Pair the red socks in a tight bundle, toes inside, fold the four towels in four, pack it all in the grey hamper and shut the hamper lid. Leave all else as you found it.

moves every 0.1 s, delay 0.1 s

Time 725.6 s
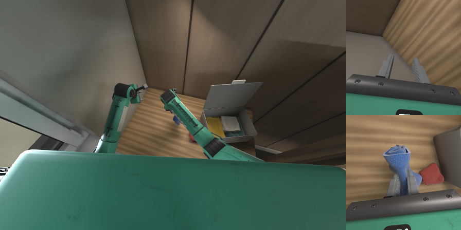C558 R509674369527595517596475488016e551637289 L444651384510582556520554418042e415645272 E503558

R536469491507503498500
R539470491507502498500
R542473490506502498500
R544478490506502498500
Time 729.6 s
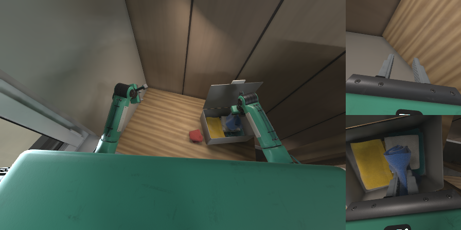C558 R611674360518598512598481505016e617632262 L444651384510582556520554418042e414645273 E503558

R513515503493498497500
R507507501495499497500
R502502499
hold
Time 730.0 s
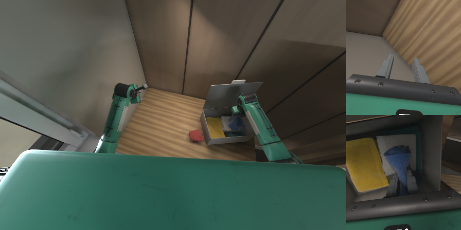C558 R616679362520598505597479508015e617631266 L444652384510582556520554418042e415645272 E503558

hold
hold
hold
R499499500
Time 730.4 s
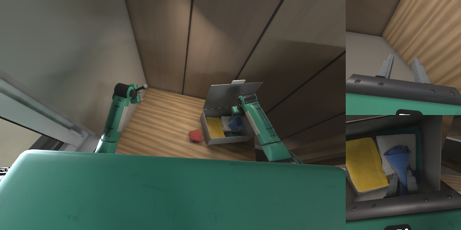C558 R616679362520598506597479508015e617631266 L444651384510582556520554418042e415645272 E503558

R498498500
R498498499500498500500
hold
hold
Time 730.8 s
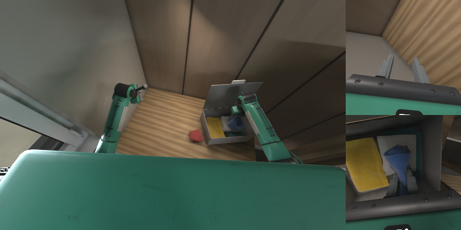C558 R615679362520598506597479509015e617631266 L444651384510582556520554418042e415645272 E503558

R500499499
hold
hold
hold
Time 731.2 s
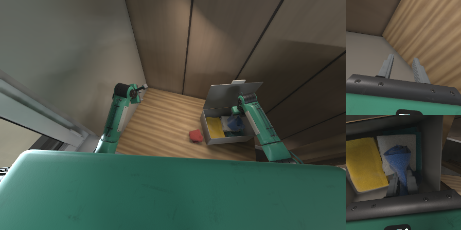C558 R616679362520598506597479509015e617631266 L444651384510582556520554418042e415645272 E503558

hold
hold
hold
hold
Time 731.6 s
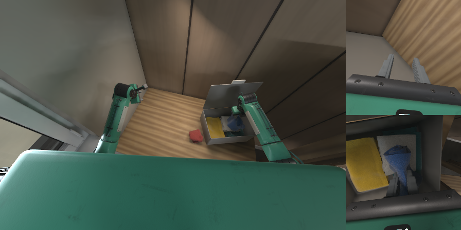C558 R616679362520598506597479509015e618631266 L444651384510582556520554418042e415645272 E503558

hold
hold
R502505500499499499500
R504511501498499497500
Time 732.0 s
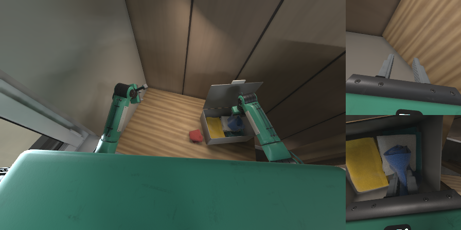C558 R616679362520598506597479509015e618631266 L444651384510582556520554418042e415645272 E503558

R502514501498500496500
R498512500498499496500
R492511498499499495500
R486510497500499495500
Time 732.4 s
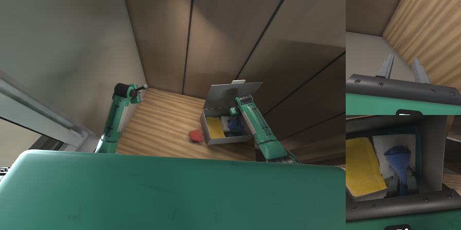C558 R616685363525597503596475510015e616631268 L444651384510582556520554418042e415645272 E503558

R482509497501499495500
R481508497501500496500
R480508497
R479508497
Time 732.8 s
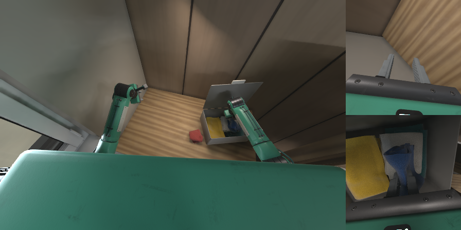C558 R609689362530595504595469509015e612634268 L444651384510582556520554418042e415645272 E503558

R478508497499499500500
R477509497499499502500
R478509498500500505500
R478511497500500507500
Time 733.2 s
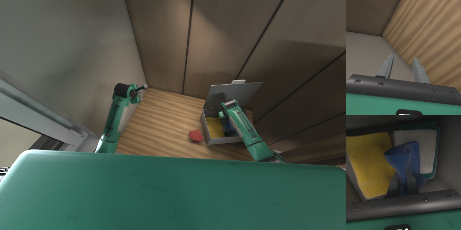C558 R600693361528596503595472510015e608636268 L444651384510582556520554418042e415645272 E503558

R478511497499500509500
R479512497499499510500
R479512497499499513500
R480513497499500516500
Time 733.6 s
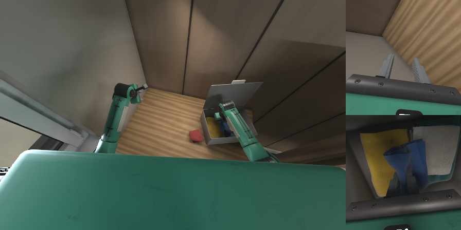C558 R592699360516599502598484510015e603638268 L444651384510582556520554418042e415645272 E503558

R482513497499500518500
R484512498499500517500
R490508498499500511500
R496502499
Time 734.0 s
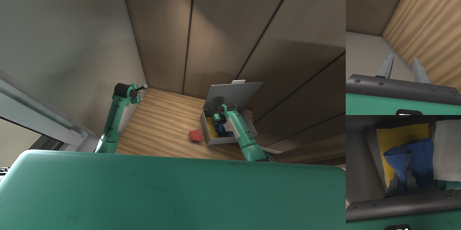C558 R585704359493600500599507510015e600640267 L444651384510582556520554418042e415645272 E503558

hold
R499498499500500501500
hold
R497502499500500505500
R493507498499500511500
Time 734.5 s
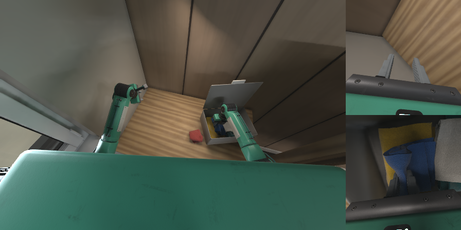C558 R584704359491600499599509510015e600640267 L444651384510582556520554418042e415645272 E503558

R490511498499500515500
R490512498499500516500
R491512498499500515500
R492512498498500514500
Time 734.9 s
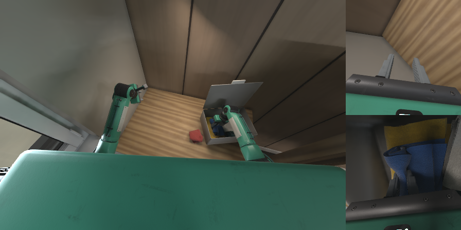C558 R581709359472596498596528510015e598641268 L444651384510582556520554418042e415645272 E503558

R493511498499500513500
R494508498499500512500
R494505498499500509505
R494503498
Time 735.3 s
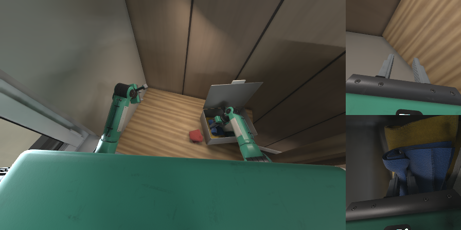C558 R578713359457590496589544509015e596641270 L444651384510582556520554418042e415645273 E503558

R493501498500500501510
R493500498500500500507
R495500498500500500507
R495500498
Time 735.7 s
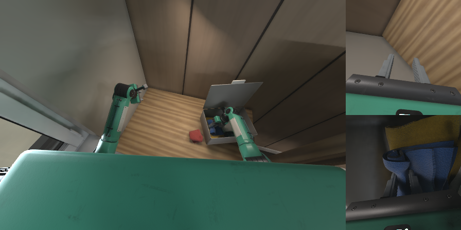C558 R576713359455589496589545509024e596641271 L444651384510582556520554418042e415645273 E503558

R496498498500500500514
R497498498
R500496498499500499500
R502492498499500498500
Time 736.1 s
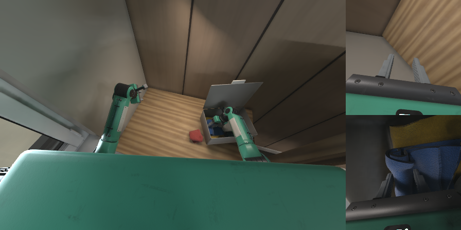C558 R575712359455589496589545509044e595641270 L444651384510582556520554418042e415645273 E503558

R504487499500500497500
R506482499501500497500
R507478499501500497500
R506475499500500496500
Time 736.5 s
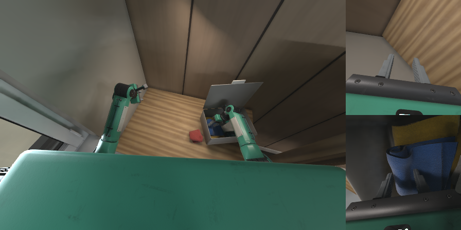C558 R577706359458591496590542509045e597641268 L444651384510582556520554418042e415645272 E503558

R506474499500500495500
R506472498500500493500
R507470498501500492500
R507467498501500492500
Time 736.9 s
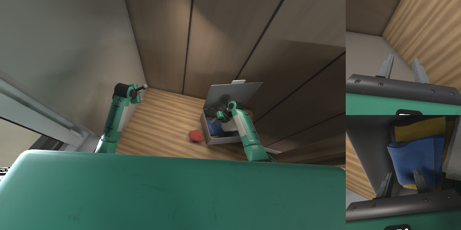C558 R579695358466594497594534509045e601640267 L444651384510582556520554418042e415645272 E503558

R506473498501500494500
R503486498500500497500
hold
hold
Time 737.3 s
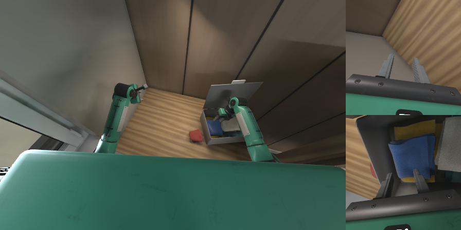C558 R581687358473596498596527509045e604639266 L444651384510582556520554418042e415645273 E503558

hold
R496488497501506498506
R492477495501513496513
R489473494502516495500
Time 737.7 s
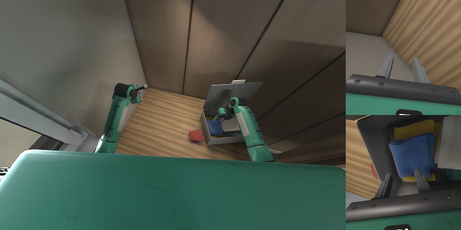C558 R580684357475597500597525504057e604639265 L444651384510582556520554418042e415645272 E503558

R488476494502517495507
R486481495502516495500
R485486495501516495500
R483490495499516496500
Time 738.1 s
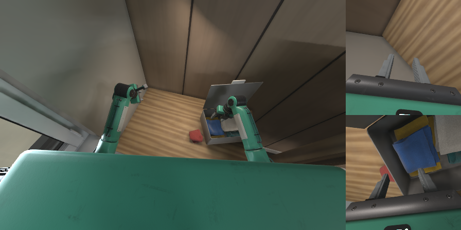C558 R576675356482598507597519482065e601642262 L444651384510582556520554418042e415645273 E503558

R480494494497516497500
R477497495496516498500
R474497495495516498500
R473497495495516498500
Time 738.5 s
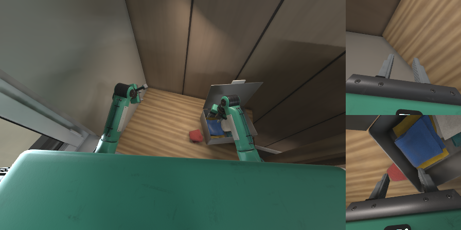C558 R567673354488599507590514459065e593645262 L444651384510582556520554418042e415645273 E503558

R473497495495516498500
R474498495496516498500
R476499495495516497500
R479502495494516496500
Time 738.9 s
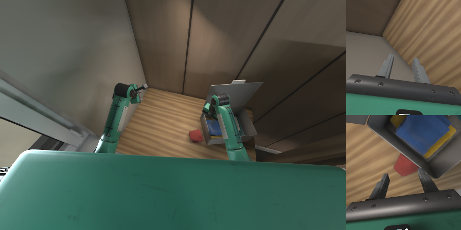C558 R557673352492600502578507438065e582647264 L444651384510582556520554418042e415645272 E503558

R482505495493515496500
R483512495492514496500
R484517495492514496500
R486522494492514495500
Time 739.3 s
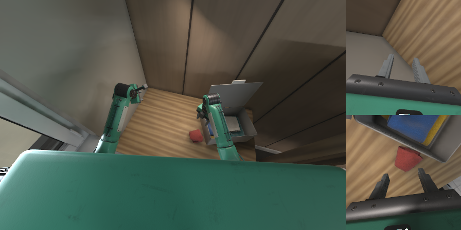C558 R549676350497600492563496423065e572648267 L444651384510582556520554418042e415645272 E503558

R488523494492514495500
R492524494493513495500
R495523495493512495500
R498523495494511495500
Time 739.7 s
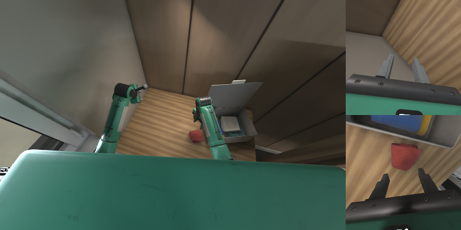C558 R545686348502598481546482413065e564648268 L444651384510582556520554418042e415645272 E503558

R499522496495509495500e495498506
R501523495495508495500
R501523496495508495500
R501525496496508495500
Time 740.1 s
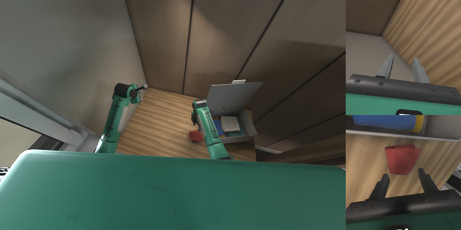C558 R544696347506596472532472410065e561647270 L444651384510582556520554418042e415645272 E503558

R501523497496508495500
R501514497
R501504499
hold
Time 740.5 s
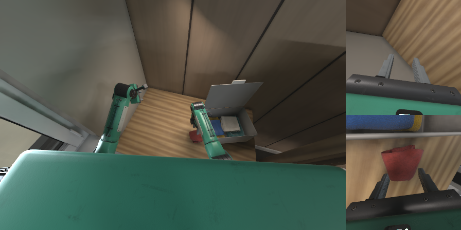C558 R544704346508594467523466409065e558646272 L444651384510582556520554418042e415645272 E503558

R501499499500500500500
hold
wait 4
R501500499
hold
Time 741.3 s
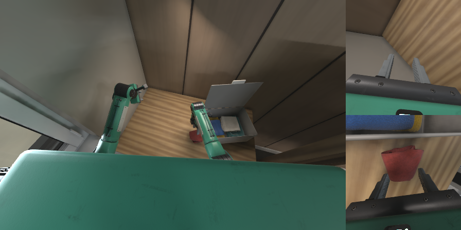C558 R544704346508594467523466409065e558646273 L444651384510582556520554418042e415645272 E503558

hold
R501499499
hold
R502504500500501500497
R503512503500502500500
R504518504500502500496
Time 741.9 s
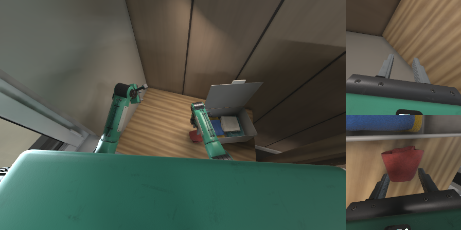C558 R545705346508594466522465409062e558646273 L444651384510582556520554418042e415645272 E503558

R504518503500502500500
R503517501501502500500
R501515499
R500513498
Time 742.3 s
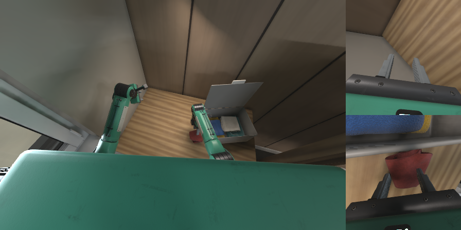C558 R546713348507594466519465408058e558645275 L444651384510582556520554418042e415645272 E503558

R500511498
R500510498
R501508499
R501505499
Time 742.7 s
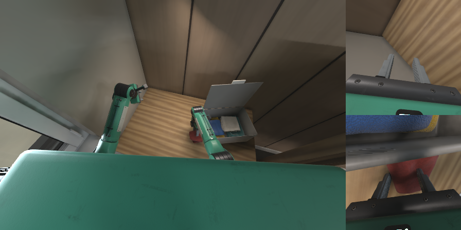C558 R546718347507594466519466408058e558644276 L444651384510582556520554418042e415645272 E503558

R500502499
R500500499
hold
hold
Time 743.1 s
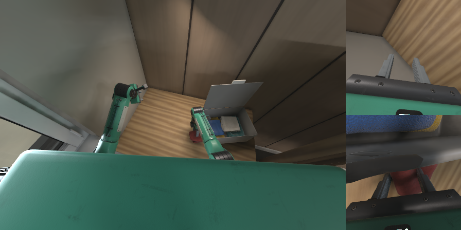C558 R546719347507594466519466408058e558644276 L444651384510582556520554418042e415645272 E503558

hold
R501500498500500500496
R501501498500500500489
R501501497
R501501496500500500490
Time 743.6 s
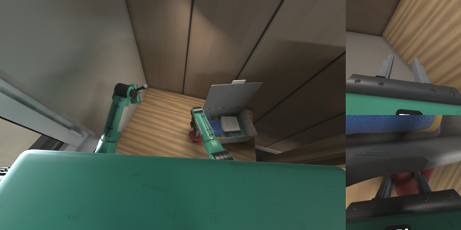C558 R546720347507594466519466408047e558644276 L444651384510582556520554418042e415645272 E503558

R501500495500500500490
R501500495500500500494
R501500495
R501501495500500500490
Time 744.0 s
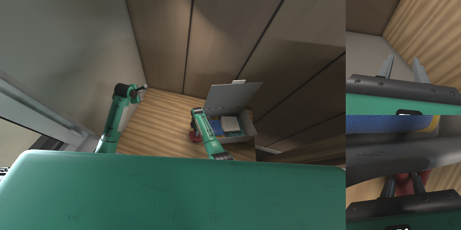C558 R546720346507594466519465408032e558645275 L444651384510582556520554418042e415645272 E503558

R501501495501500500490
R502501495500500500490
R502501495
R501502496500500500492
